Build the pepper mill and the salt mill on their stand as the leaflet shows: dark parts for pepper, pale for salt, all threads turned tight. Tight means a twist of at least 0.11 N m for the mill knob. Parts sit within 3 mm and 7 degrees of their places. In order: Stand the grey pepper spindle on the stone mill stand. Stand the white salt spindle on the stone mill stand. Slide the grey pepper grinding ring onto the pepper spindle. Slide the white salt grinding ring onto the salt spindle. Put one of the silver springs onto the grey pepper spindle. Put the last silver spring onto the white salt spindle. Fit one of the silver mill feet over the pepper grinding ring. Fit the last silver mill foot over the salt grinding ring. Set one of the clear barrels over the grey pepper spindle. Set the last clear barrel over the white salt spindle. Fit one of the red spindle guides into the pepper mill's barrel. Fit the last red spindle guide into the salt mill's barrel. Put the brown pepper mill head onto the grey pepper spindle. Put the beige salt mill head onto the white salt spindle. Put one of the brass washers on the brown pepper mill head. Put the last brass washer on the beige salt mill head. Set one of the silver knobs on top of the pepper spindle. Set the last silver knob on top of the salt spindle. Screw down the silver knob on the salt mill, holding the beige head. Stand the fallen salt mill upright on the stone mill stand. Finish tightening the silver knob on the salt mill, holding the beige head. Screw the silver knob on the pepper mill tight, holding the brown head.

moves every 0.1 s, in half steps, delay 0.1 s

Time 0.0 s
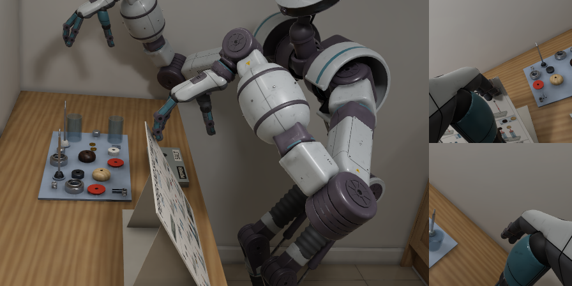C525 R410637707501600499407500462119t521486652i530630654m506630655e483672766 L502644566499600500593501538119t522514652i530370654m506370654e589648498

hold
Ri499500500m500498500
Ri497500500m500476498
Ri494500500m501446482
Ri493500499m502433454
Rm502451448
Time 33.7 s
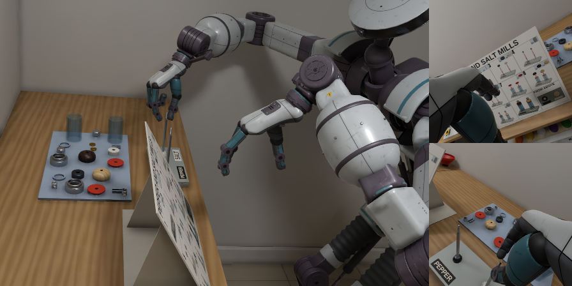C525 R483666643512597479414500450007t522539653i524577654m509555590e558618768 L543644530499600500595501532119t522514652i530370654m506370654e626648457

R470438489
R462478486m500499502
R469514486
R481526493
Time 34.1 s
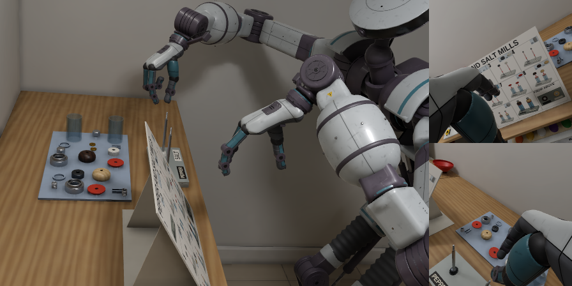C525 R479654641513597479414500450007t522539653i523577655m509555592e553616765 L544644530499600500595501532119t522514652i530370654m506370654e626648457

R495514497
hold
R502500501
hold
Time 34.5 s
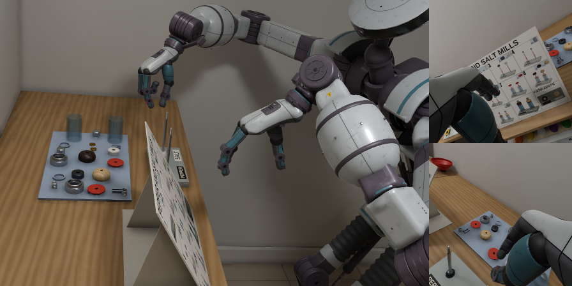C525 R476657640513597479414500450007t522539653i523577655m509554593e552617763 L543644530499600500595501532119t522514652i530370654m506370654e626648457

Rt500499500i500502500
Rt499490502i499512502
Rt499473503i498530502
Rt500462501i498543499
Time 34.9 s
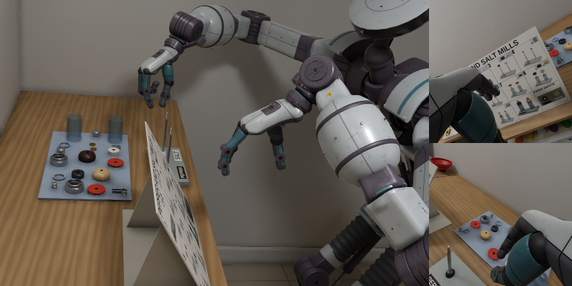C525 R476657640513597479414500450010t522537654i523581656m509554593e552617763 L543644530499600500595501532119t522514652i530370654m506370654e626648457

Rt501461498i499537496
Rt500471495i500523495
Rt500484496
hold
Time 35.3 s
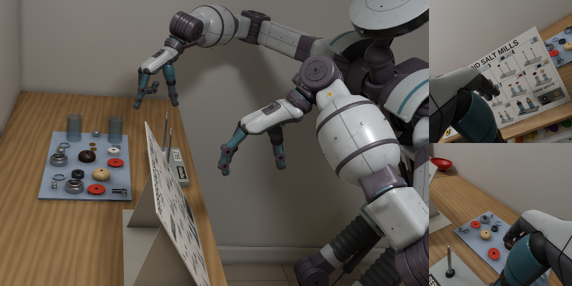C525 R476657640513597479414500450077t522492654i521626654m509554593e552617763 L544644530499600500595501532119t522514652i530370654m506370654e626648457

hold
R483510489500496500500t500505501i500498501e488494492
R463520477498494499500t500509502i500495502
R441532461498488499500t500512501i500491501
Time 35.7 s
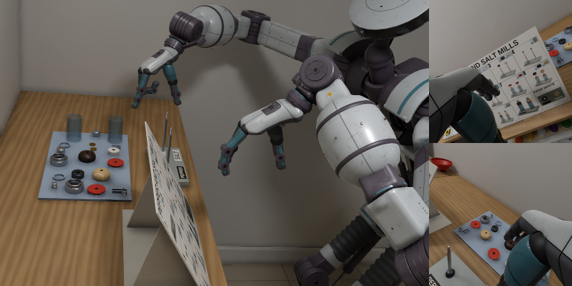C525 R475658640513597479414500449084t521487652i521628653m509554593e551617763 L544644530499600500595501532119t522514652i530370654m506370654e626648457

R427542454497484496500t500512500i500490501
R419544448496480496500t500511500i500490500
R414544448496478496500t500510500i500491500e432518430
R417544447495476497500t500506500i500490500
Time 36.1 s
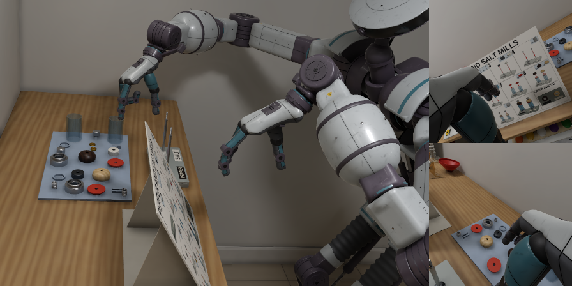C525 R464664632517596479419501442065t521501653i521618655m509554593e540620753 L544644530499600500595501532119t522514652i530370654m506370654e627647457

R417544447495476497500t500505500i500496500
R417544447495476497500i500496500
R416546449495476497500t500503500
R417548447495476497500t500508500i500492500m500500497e441534394
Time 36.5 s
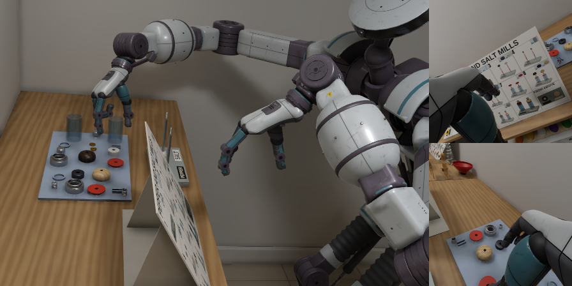C525 R448673622524595479430502429052t521509653i521608655m509554593e526625736 L544644530499600500595501532119t522514652i530370654m506370654e626648457

R419552448495478497500t500501500i500499500m499500500e445532387
R424554451496480498500t500499500m500500501
R432558457496482498500
R449552468498488499500t500498500
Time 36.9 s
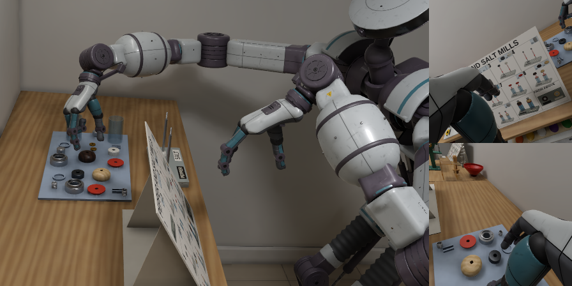C525 R430685610531593480444501417047t522512653i521605655m508554592e515633713 L544644530499600500595501532119t522514652i530370654m506370654e626648457

R470544480500492500500
R487524494
hold
R499498502
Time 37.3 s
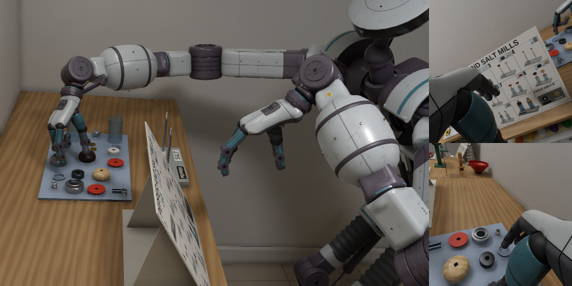C525 R423693605533592481450500413049t522511653i521606655m509554593e511638698 L543644530499600500595501532119t522514652i530370654m506370654e626648457

hold
hold
hold
R505506489t500501499i500499500
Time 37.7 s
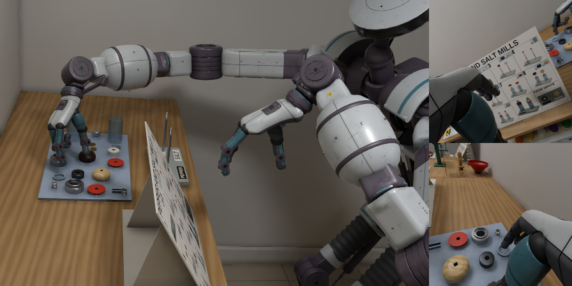C525 R423693605533593481450500414049t522511653i521606655m509554593e511638698 L544644530499600500595501532119t522514652i530370654m506370654e626648457

R513514479t500505494i500496495
R517522471t501509486i501492489
R516522472t502511481i502491484e501506498
R516524472t502505489i503491485e501506498
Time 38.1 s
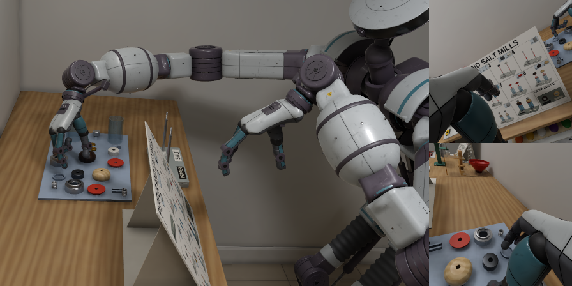C525 R425696602533593482450500414040t522517647i522600650m509554593e511639698 L544644530499600500595501532119t522514652i530370654m506370654e626648457

R514526476t501504493i501497492e502510496
R512532481t501503497i500501500e501516494
R505534489t500506497i500499502m500500499e500516491
R503536495t500499499i500499498m499500500e503516495
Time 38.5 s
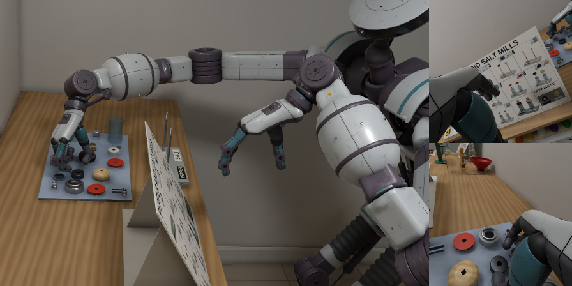C525 R427701597532593482450500414029t524524634i524593637m509554593e511641697 L544644530499600500595501532119t522514652i530370654m506370654e626648457

R501530498t500498502i500499500
R500518500t500503500i501495497m500500498
Rt500499500i500500499m501500500
Rt500501500i500500499
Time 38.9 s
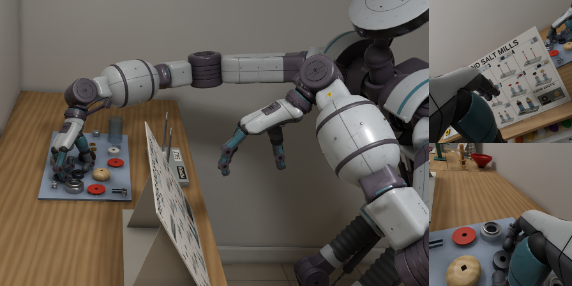C525 R428707596532593481450500414027t524525634i524591636m508554592e511644696 L544644530499600500595501532119t522514652i530370654m506370654e626648457

Rt500499500m500500501
hold
Rt500503499i500496500
Rt500505500i501495500
Rt500505500i501495500
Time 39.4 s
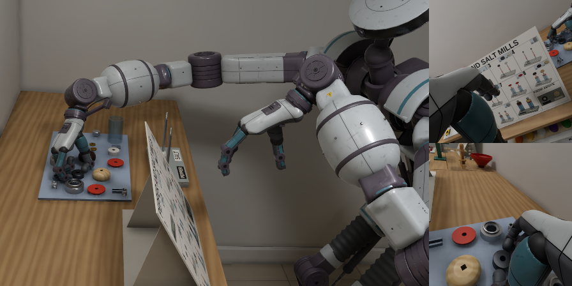C525 R428707597532593481450500414024t524527633i525589635m508554593e512644696 L544644530499600500595501532119t522514652i530370654m506370654e626648457

Ri501495500
Ri500495500
Rt500497500i500499500
Rt500500499i500499499m500500499
Rt500503498i500497498m500499496
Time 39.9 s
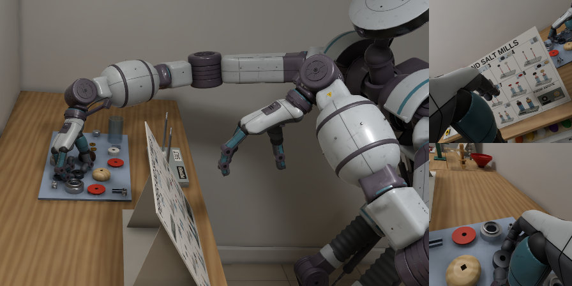C525 R428707597532593481450500414020t524529634i525584635m508554593e512644696 L544644530499600500595501532119t522514652i530370654m506370654e626648457

Ri501496498
Rm500500496
R500492500t500504500i501494499m500500496
R500480500m500500496
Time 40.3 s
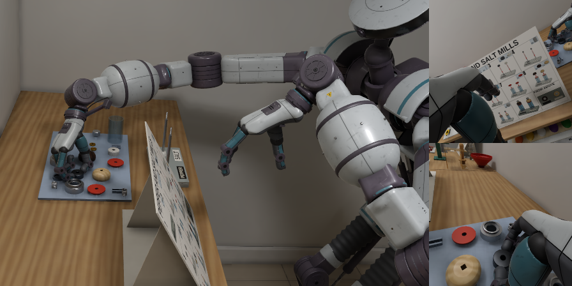C525 R428707597532593482450500414017t524531632i526583634m508554589e512644696 L544644530499600500595501532119t522514652i530370654m506370654e626648457

R507456504m500500496
R521434508t501505498i501494498m500500496
R539418515500502500500e512458564
R559416525500508500500m500500496e522454590
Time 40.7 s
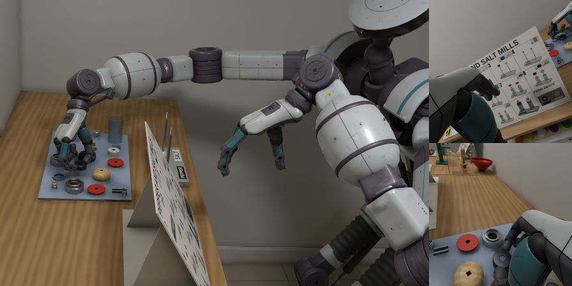C525 R430697597532593481450500414016t524532633i526583635m509554583e512641699 L543644530499600500595501532119t522514652i530370654m506370654e626648457

R575420533498516499500e535454612
R587432537498524499500e545460619
R593438538498530499500m500502499e552456618
R595442539499534497500e555452608
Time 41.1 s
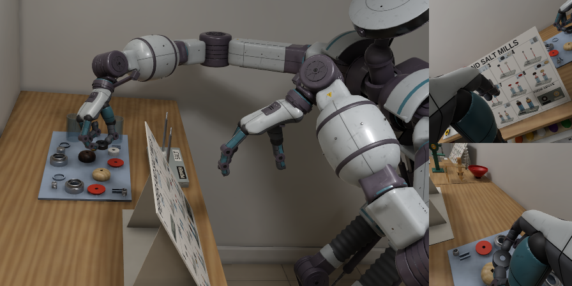C525 R445682604529593477439500421016t525532633i526583635m509554580e518632720 L544644530499600500595501532119t522514652i530370654m506370654e627648457

R595444539499538497500
R596448540499538497500
R598448541500538500500
R598450541500536500500
